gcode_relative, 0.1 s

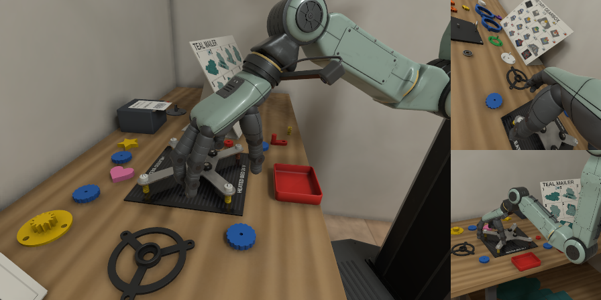R 552 47 89, 0 0 -100, 96 28 0, 107, tips 19 -7 149, 31 119 150, 8 118 150, -13 48 80. Camera 611 375 317, -16 -86 -48, -99 17 2

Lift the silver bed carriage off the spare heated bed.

G91 G1 X5.7 Y-21.8 Z1.0 A0.2 B0.0 C1.5 S115.2
